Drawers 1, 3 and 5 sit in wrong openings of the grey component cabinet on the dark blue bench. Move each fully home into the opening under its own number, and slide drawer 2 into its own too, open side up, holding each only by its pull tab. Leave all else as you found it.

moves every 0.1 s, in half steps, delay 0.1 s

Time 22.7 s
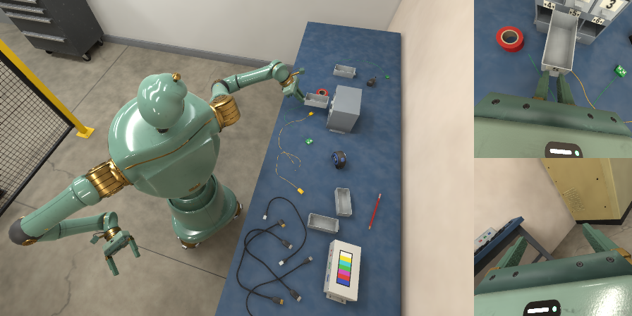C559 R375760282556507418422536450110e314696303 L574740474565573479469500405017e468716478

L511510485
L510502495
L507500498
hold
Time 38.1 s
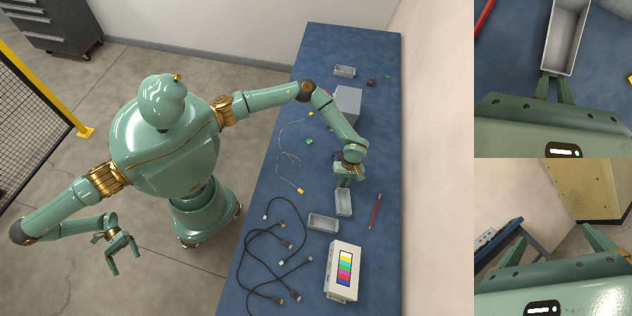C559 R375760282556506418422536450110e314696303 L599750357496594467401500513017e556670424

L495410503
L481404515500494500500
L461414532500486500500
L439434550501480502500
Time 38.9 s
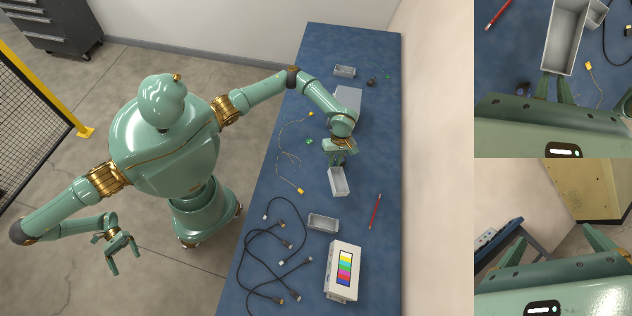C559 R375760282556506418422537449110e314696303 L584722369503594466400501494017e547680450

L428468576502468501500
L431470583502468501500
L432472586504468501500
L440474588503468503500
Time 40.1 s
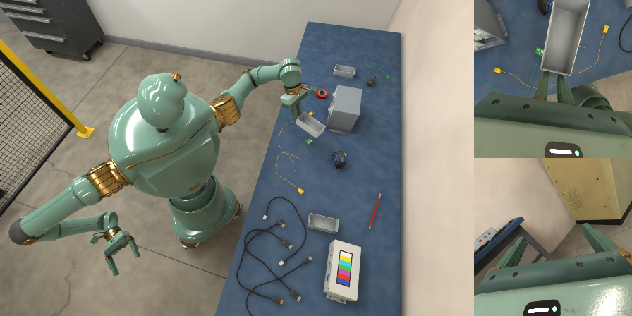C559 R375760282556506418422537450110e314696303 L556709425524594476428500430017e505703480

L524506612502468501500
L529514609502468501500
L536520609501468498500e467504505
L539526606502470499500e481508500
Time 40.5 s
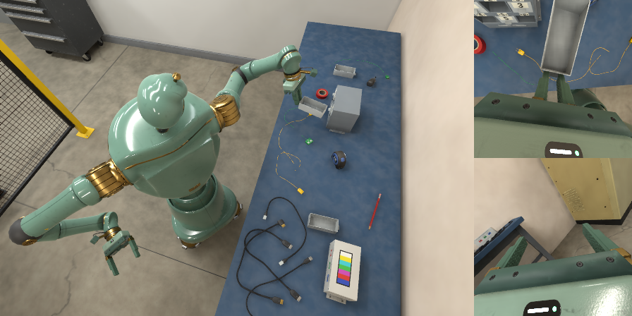C559 R375760282556506418422537449110e314696303 L560710447528594482447500415017e493702483

L539528604502472499500e485510500
L534544588502476499500e491518495
L522572559501482498500e487538488
L522576530502490499500
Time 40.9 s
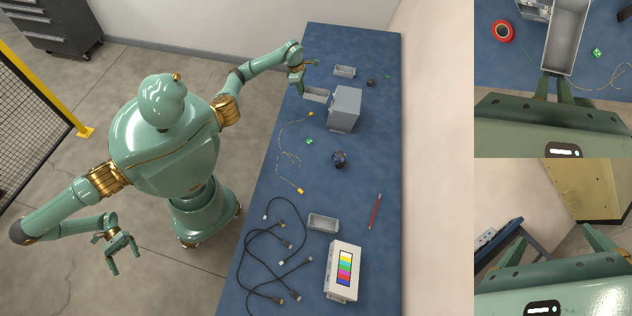C559 R375760282556506418422536449110e314696303 L568717468532594488464500407017e490704483

L530558505e507522490
L533532494e518504495
L526512491500500500500e517496499
L516502496
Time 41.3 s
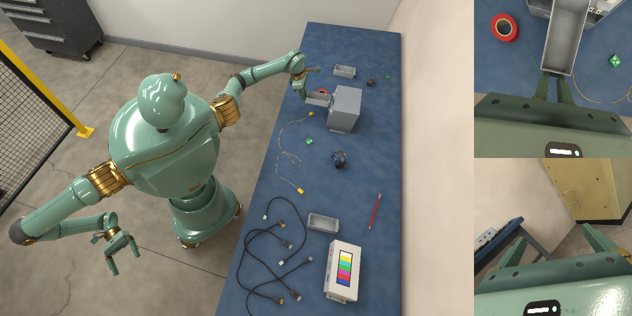C559 R375760282556506418422537450110e314696303 L573729470532594490468501405017e491709481

L509498497
hold
hold
hold
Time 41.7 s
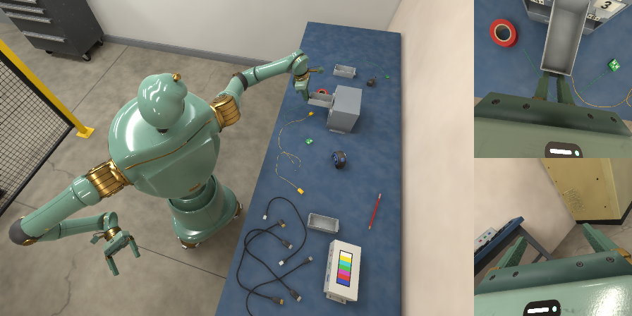C559 R375760282556506418422536450110e314696303 L576729470532594490468501405017e493709481

L502498501498498499500
L504498499
L507498498501498498500
L509498497
L512498495
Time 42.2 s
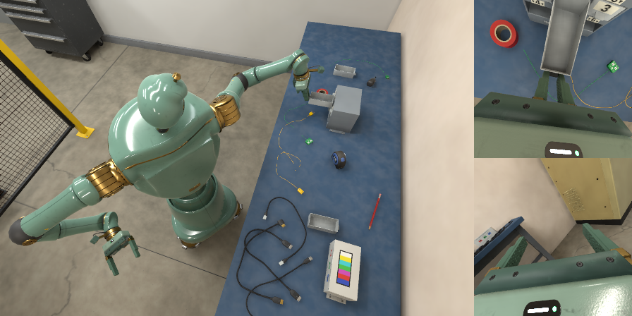C559 R375760282556506418422536450110e314696303 L576729470533594490469501405017e493709481

L512500495
L509500497
hold
hold
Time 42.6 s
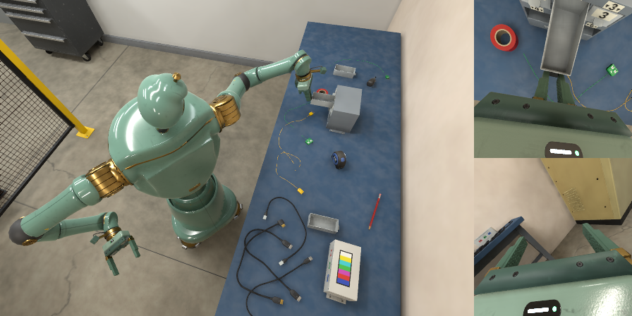C559 R375760282556506418422536450110e314696303 L579729469533594490469501405017e495709480

hold
L516500495
L533500487
L549498484e543478496
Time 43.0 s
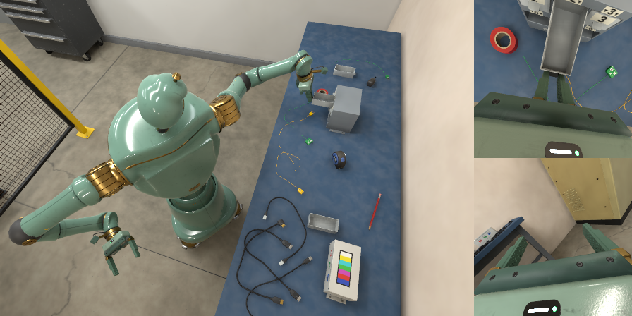C559 R375760282556506418422537450110e314696303 L581729468533594490469501405017e496709480

L558498482
L561498479
L563500478
L561500479
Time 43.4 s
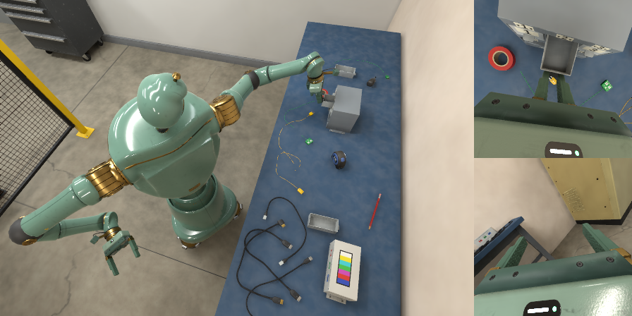C559 R375760282556506418422537450110e314696303 L593729464533594490469501405017e507705478

L553500483500500500500
L537500488
L523500492
L509500497
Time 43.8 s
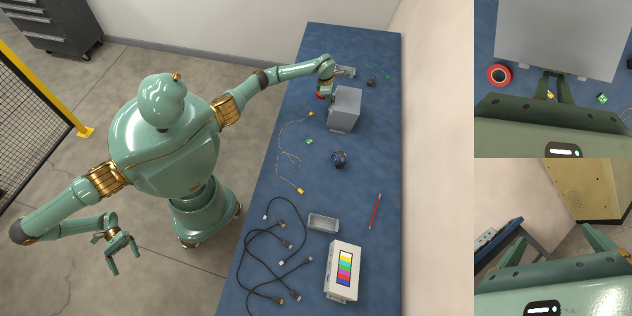C559 R375760282556506418422537449110e314696303 L603729461533594490469501405017e516702475

hold
hold
L502500501500500500515
hold
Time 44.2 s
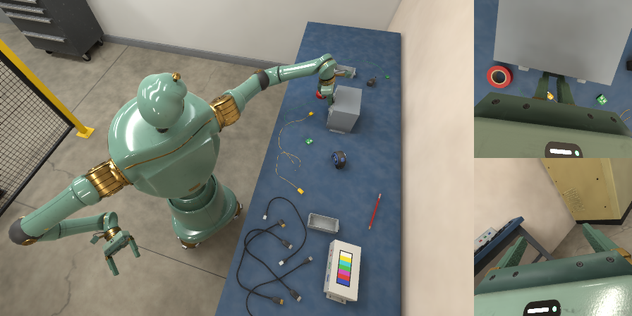C559 R375760282556506418422537449110e314696303 L603729460533594490469501405020e517701474

hold
hold
L491498503
L472498508
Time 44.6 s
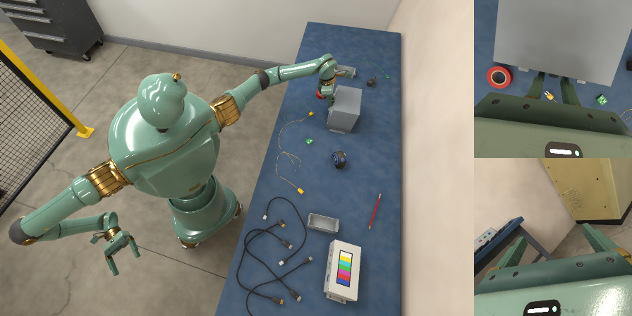C559 R375760282556506418422537450110e314696303 L603729460533594490469501405032e518701474

L453496523500500500503
L441488536
L436478552498500499524
L437470562e440498524
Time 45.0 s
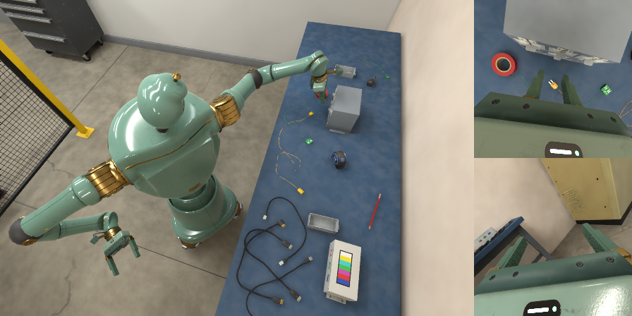C559 R375760282556506418422536450110e314696303 L593728466533594490469501405050e510703478

L443470562500500500511
L456476549
L474486530
L490494514
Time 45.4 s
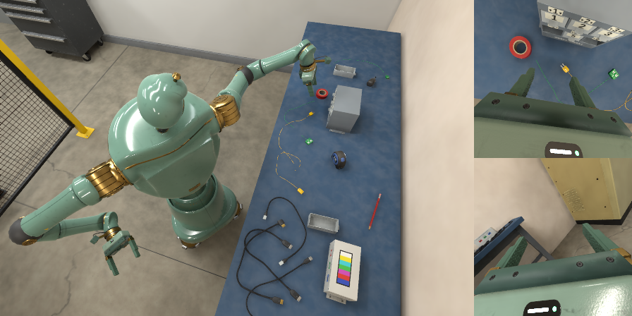C559 R375760282556506418422537450110e314696303 L583722477534594490469501405070e499701482

hold
hold
hold
hold
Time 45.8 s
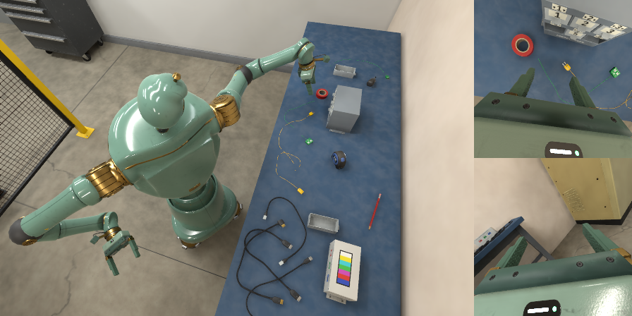C559 R375760282556506418422536450110e314696303 L582722478533594490469501405070e498700483

hold
hold
hold
hold
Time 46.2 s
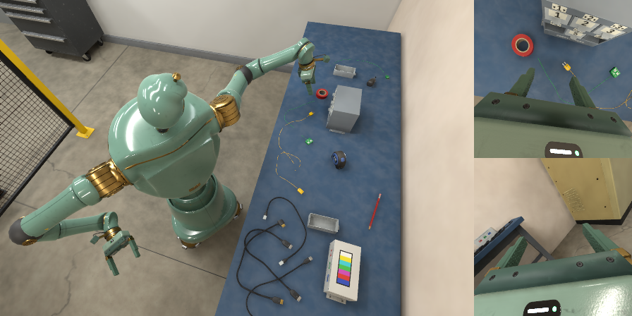C559 R375760282556506418422536450110e314696303 L582722478533594490469501405070e498700483

done
